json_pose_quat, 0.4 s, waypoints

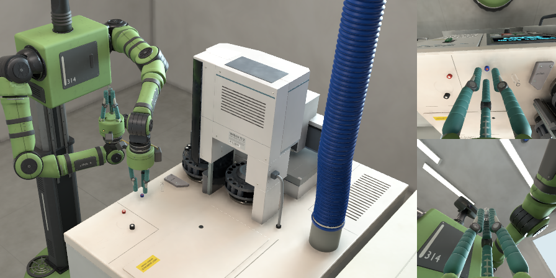R 310 -30 263, 0 0 100, 98 21 0, 10. L 521 -99 38, -1 0 -100, -42 91 0, 23. Camera 1555 -1031 1096, -54 65 -53, 76 65 4
{"right": {"position": [0.310, -0.030, 0.263], "rotation": [0.779, 0.000, 0.000, -0.628], "gripper": 0.010}, "left": {"position": [0.521, -0.099, 0.038], "rotation": [0.002, 0.218, -0.976, -0.002], "gripper": 0.023}}

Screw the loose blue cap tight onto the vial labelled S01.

{"right": {"gripper": 0.000}, "left": {"position": [0.522, -0.099, 0.038], "rotation": [0.001, 0.218, -0.976, -0.001]}}
